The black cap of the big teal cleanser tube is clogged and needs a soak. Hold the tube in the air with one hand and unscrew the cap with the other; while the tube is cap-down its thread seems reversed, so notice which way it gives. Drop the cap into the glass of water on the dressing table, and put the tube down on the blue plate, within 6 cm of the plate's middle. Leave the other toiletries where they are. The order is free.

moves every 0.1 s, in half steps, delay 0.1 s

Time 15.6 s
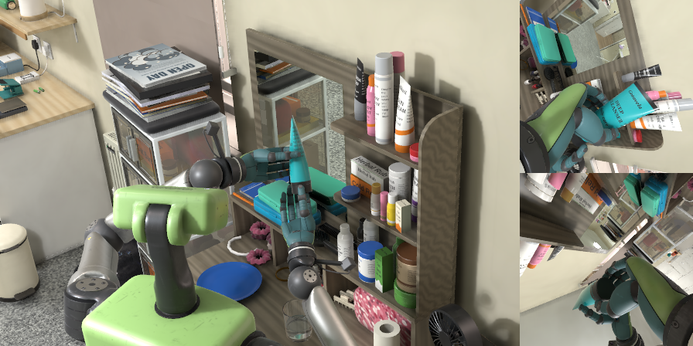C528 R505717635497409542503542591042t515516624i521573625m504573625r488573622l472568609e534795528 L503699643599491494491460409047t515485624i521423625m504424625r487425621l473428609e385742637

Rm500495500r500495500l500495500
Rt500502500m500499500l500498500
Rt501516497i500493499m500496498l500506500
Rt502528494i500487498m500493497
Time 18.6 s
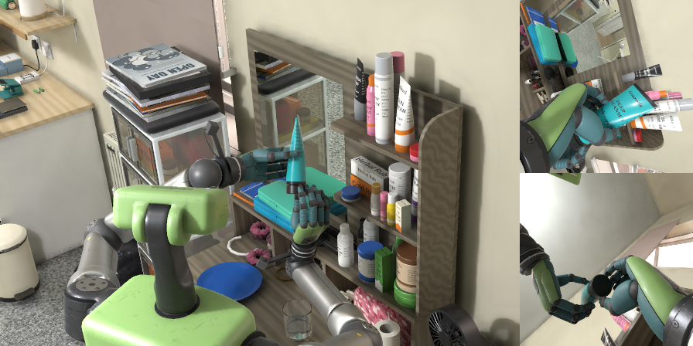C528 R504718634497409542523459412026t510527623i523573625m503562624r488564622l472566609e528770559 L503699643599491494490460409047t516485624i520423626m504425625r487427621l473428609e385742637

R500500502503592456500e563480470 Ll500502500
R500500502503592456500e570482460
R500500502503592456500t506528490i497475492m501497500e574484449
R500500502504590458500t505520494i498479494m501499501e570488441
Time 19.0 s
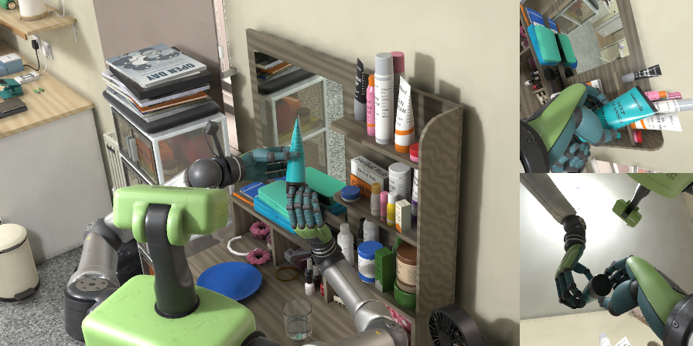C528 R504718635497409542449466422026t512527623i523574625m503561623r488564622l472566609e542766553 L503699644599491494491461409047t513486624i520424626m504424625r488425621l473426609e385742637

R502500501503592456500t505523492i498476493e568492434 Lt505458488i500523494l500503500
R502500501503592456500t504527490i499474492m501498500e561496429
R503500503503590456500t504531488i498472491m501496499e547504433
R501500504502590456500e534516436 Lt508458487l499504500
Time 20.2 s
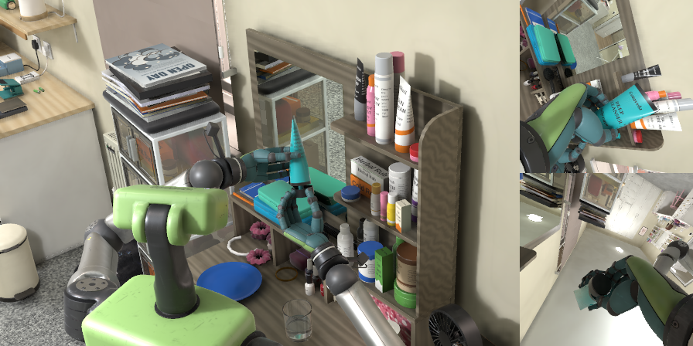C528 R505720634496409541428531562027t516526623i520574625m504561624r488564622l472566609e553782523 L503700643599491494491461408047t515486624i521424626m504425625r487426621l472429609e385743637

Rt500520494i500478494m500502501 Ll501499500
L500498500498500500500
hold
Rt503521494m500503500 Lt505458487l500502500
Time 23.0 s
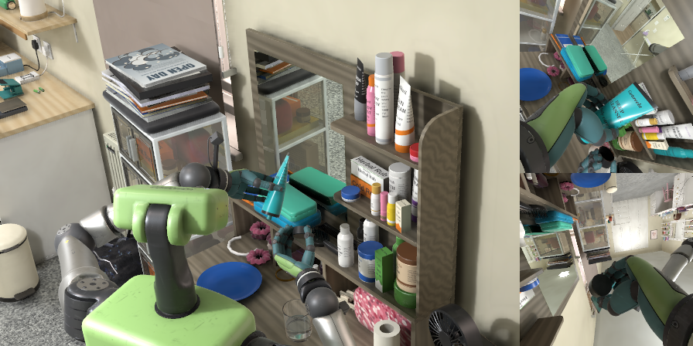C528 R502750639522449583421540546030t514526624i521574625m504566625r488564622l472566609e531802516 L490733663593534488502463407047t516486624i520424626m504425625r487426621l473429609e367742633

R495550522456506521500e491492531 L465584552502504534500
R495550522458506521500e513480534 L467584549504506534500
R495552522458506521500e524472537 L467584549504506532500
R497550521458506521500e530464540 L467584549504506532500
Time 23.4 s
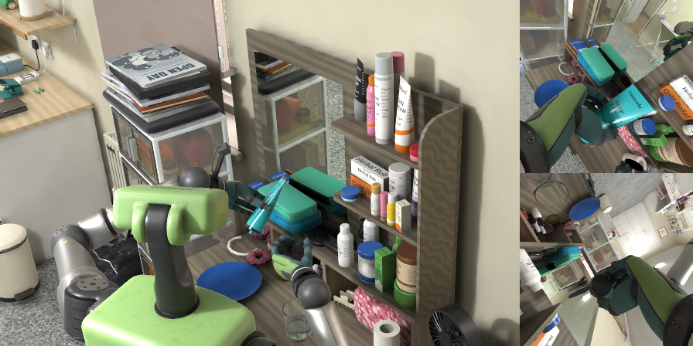C528 R501763644531483593415539536030t514526624i521574625m504566625r488564622l472566609e528801522 L482753674581557486507467406047t515486624i520424626m504425625r487426621l473429609e366742632

R497550521456506521500e533458543 L465586550504506534500
R497550521456506521500e528458545 L467584549504506534500
R495548522458506523500e522458546 L467584549504504532500
R495548522458508523500e515458546 L467586549504504532500
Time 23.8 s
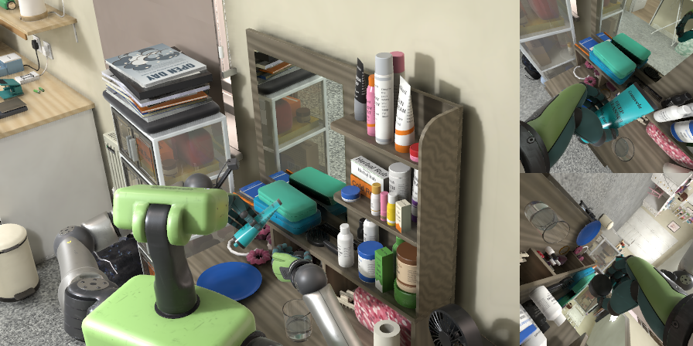C528 R501776649536519592411536528030t514526624i521574625m504566625r488564622l472566609e534793531 L474773685564575484510472405047t515486624i520424626m504425625r487426621l473429609e368744633

R497550521456508521500 L466588547504506534500
R499550521458506521500 L466586547506506532500
R497550521458506523500 L466586547506506532500
R498550523456508523500 L465588550506506533500
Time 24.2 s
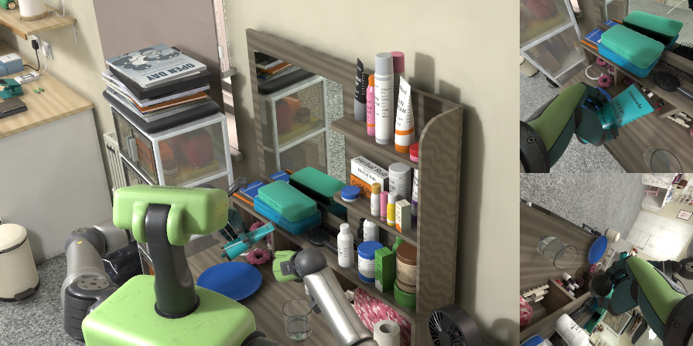C528 R500788653535552578407528522030t514526624i521574625m504566625r488564622l472566609e535786541 L466792696543589485512478403047t515486624i520424626m504425625r487426621l473429609e374746634

R498550523458508523500 L466588547506508533500e545512507
R497550521460508522500 L468586547506508532500e549514506
R497552519458508523500 L468586547506506532500e556520503
R497550519460506522500e475454549 L468586545505506530500e562524499
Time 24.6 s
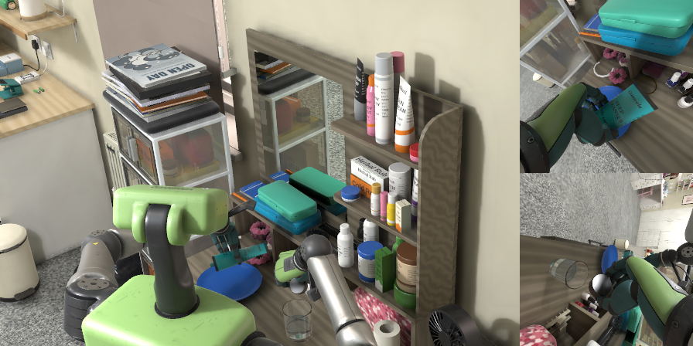C528 R499800658527579555404518520030t514526624i521574625m504566625r488564622l472566609e529780551 L458812707519597487510485402047t515486624i520424626m504425625r487426621l473429609e384750635

R499548519462506522500e482440552 L469582543507506529500e569526497
R502540516467506516500e479440548 L474568535506504525500
R501532514474506513500e472446544 L480556528505504519500
R500524510482504511500e473460531 L487538522503502514500
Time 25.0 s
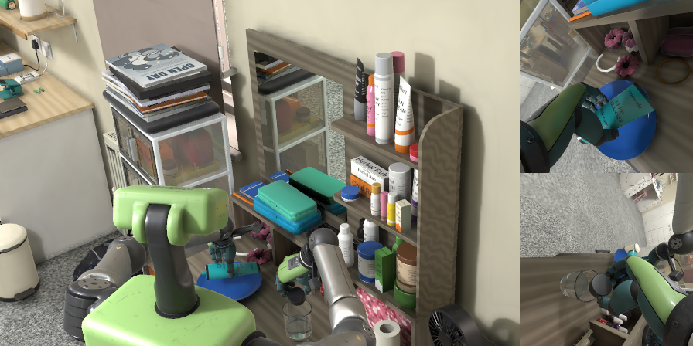C528 R498811661515595529403509521030t514526624i521574625m504566625r488564622l472566609e523768562 L451830716498600490509491401047t515486624i520424626m504425625r487426621l473429609e398755635

R501516506489502507500e479472522 L491524515502502510500
R502508501495502503500e490486511 L496510507
hold
hold
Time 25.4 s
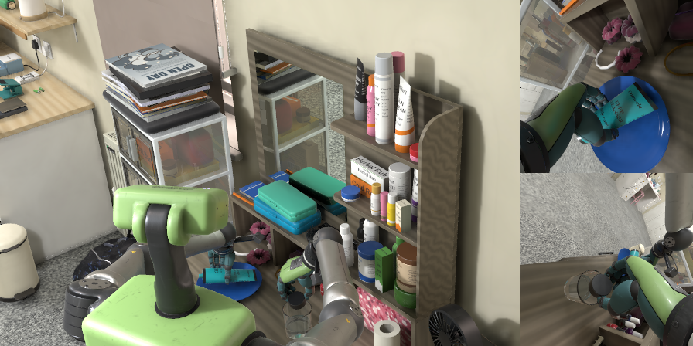C528 R498815662510598520403505522030t513526624i521574625m504566625r488564622l472566609e519762568 L448836720490599492507493401047t515486624i520424626m504425625r487426621l473429609e407758633

hold
L500500500
R499504502 L500502500
R497508503 L502506500
R497510505 L502508500
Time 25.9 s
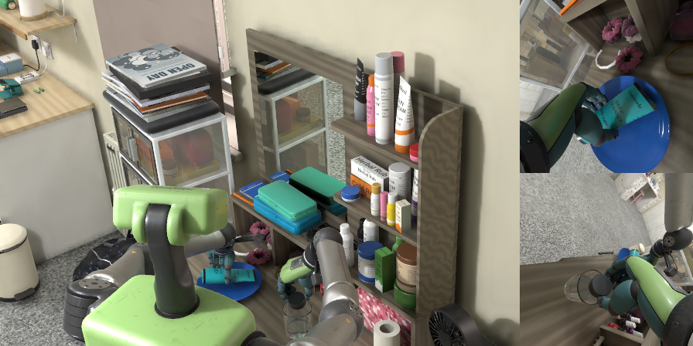C528 R498815662510598520403505522030t513526624i521574625m504566625r488564622l472566609e519762568 L448836720490599492507493401047t515486624i520424626m504425625r487426621l473429609e407758633

R497510505 L500506498
R497510505e494486508 L500506500
R499508504 L500508500
L502510500
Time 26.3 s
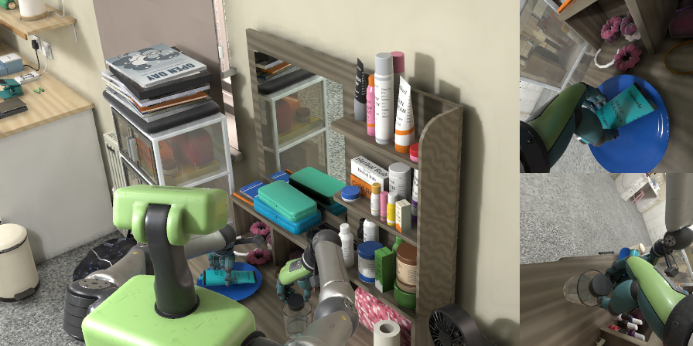C528 R497818663510598519403505522030t513526624i521574625m504566625r488564622l472566609e516760569 L448838720491599492508493401047t515486624i520424626m504425625r487426621l473429609e408759632

L498510500
L500510500
L502510500
L500498498
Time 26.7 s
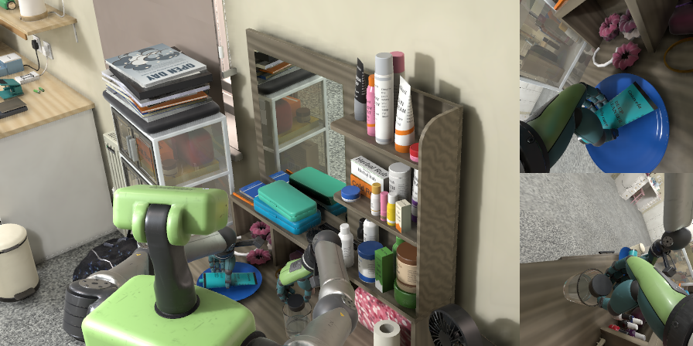C528 R497818664510598520403505522030t513526624i521574625m504566625r488564622l472566609e516759570 L448840720491599492507493401047t515486624i520424626m504425625r487426621l473429609e410760632

hold
L498500500
hold
hold
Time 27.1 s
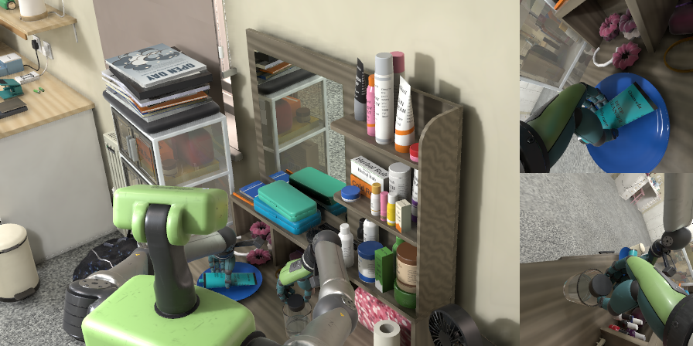C528 R497818664510598520403505522030t513526624i521574625m504566625r488564622l472566609e516759569 L448840720491599492508493401047t515486624i520424626m504425625r487426621l473429609e410760632

hold
Rt502512498i500488498 L502500500t500476495i501514497m500507498r500503500l500501500
Rt500501500i500499500 Lt500498500i500501500m500501500r500501500l500501500
Rt500499500i500501500m500501500r500501500l500501500 Lt500501500i500499500m500499500r500499500l500499500
Rt500499500i500502500m500502500r500502500l500502500 L500500500t500501500i499498500m500498500r500498500l500497500
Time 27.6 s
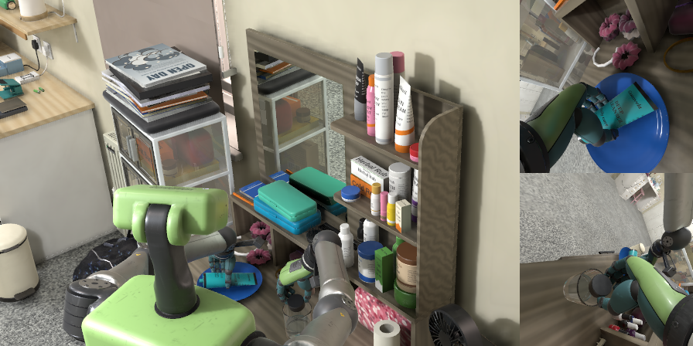C528 R497818664510598520403505522031t513525624i521574626m504566625r488564622l472566609e516759569 L448840720491599492508493401048t514487624i521423626m504424625r487426622l473430609e410760632

Rt500498500i500502500m500503500r500503500l500503500 Lt500501500i500498500m500498500r500497500l500496500
Rt500498500i500502500m500504500r500504500l500504500 Lt500501500i500498500m500497500r500497500l500496500
Rt501492500i500507500m500511500r500511500l500512500 Lt500506500i500493500m500493500r500493500l500489500
Rt501487500i500512500m500515500r500518500l500516500 Lt501509500i501488500m500488500r500488500l500486500
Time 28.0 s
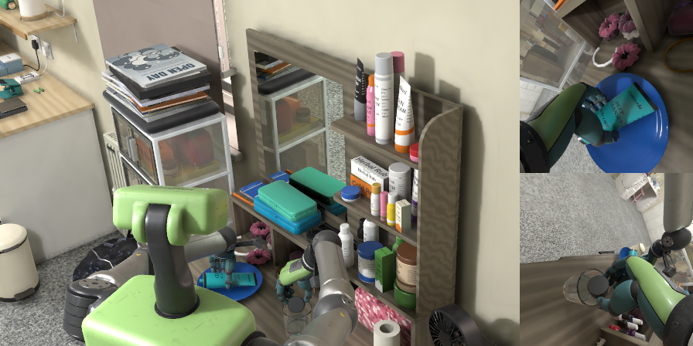C528 R497818664510598520403505522036t513522624i521577626m503569625r488567622l472569609e516759569 L448840720491599492507493401053t514490624i520421626m504422626r487423622l473426609e410760632

Rt501483500i500516500m500518500r500516501l500517500 Lt501512500i501485500m500485500r500484500l500484498
Rt501485500i500513500m500514500r500516500l501513499 Lt500510500i501487500m500487500r500485500l500488497
Ri500506499r500510499 Lt500506500i500494500l500491497
Ri500499500l500504498
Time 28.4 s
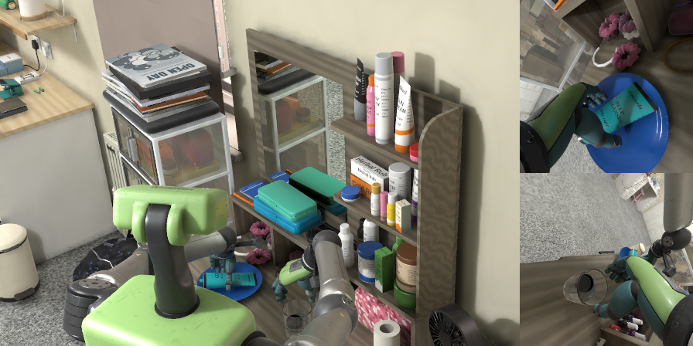C528 R497818664510598520403505522071t514506624i521594626m503588625r488586622l472590609e516759569 L448840720491599492507493401081t515502624i521404626m503406626r487406622l473407608e410760632

Ri500497500
Rr500501500 Ll499498499
hold
hold
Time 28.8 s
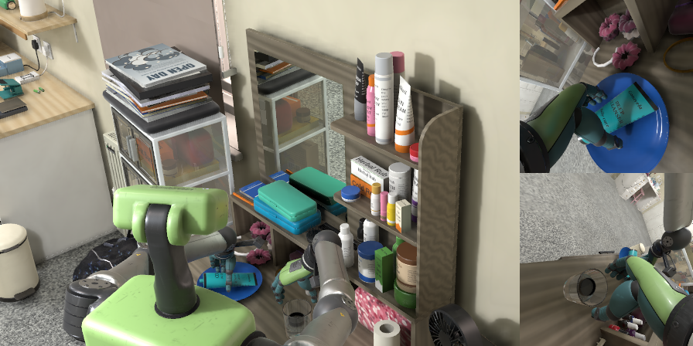C528 R497818664510598520403505522076t515501624i521593626m503592625r488592621l473591609e516759569 L448840720491599492507493401086t515504624i521403626m503403626r487402622l473404606e410760632

L500498500
L500494500
R500498500 L500486500
R498494499 L498476499
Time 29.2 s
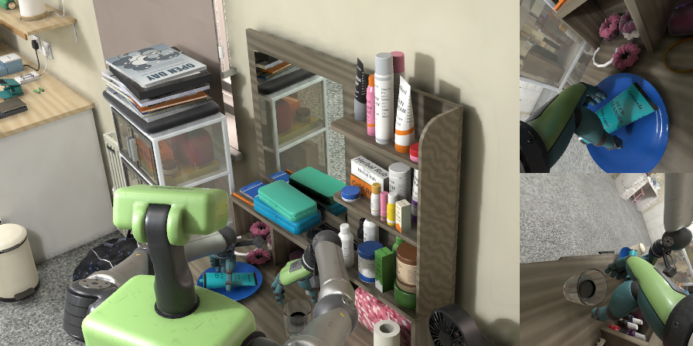C528 R497818664510598520403505522076t515501624i521593626m503592625r488593621l473591609e516759569 L448839720491599492508493401086t515504624i521403626m503403626r487402622l473404607e409760632

R495484495 L495464497
R490472492e531498490 L490450494
R485458489e543488489 L485440489
R478444485e547478490 L477432483
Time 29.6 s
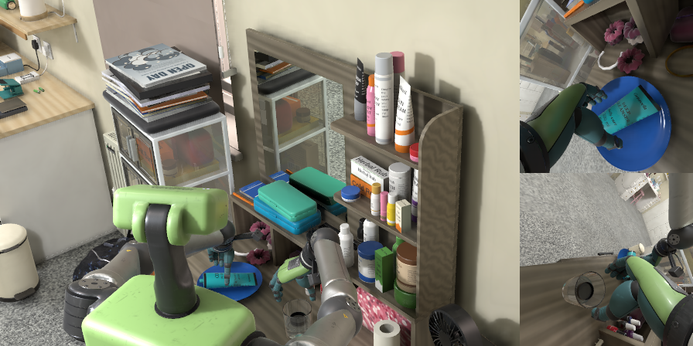C528 R496814663510598520403505522076t515501624i521593626m503592625r488593621l473591609e520760568 L447832719490599492507493401086t515504624i521403626m503403626r487402622l473404607e402756634

R475440483e545472491 L475432482
R478444485e538468495 L475438483500500500500
R481456488e526472498 L480452486
R488470493 L487466491
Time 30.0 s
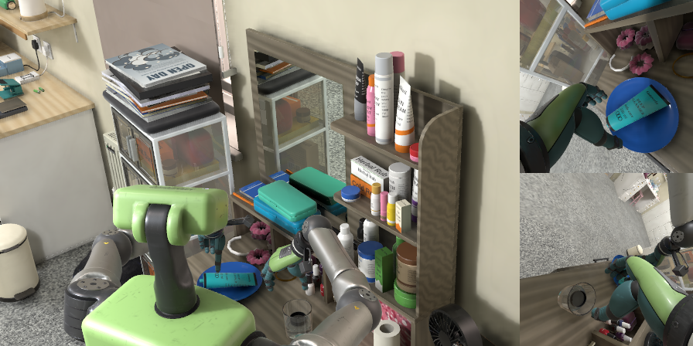C528 R491802659510598520403506522076t515501624i521593626m503592625r488593621l473591609e529754566 L442817715490599493508494400086t515504624i521403626m503403626r487402622l473404607e387750636

R493484496 L492480494
R498492499
hold
hold
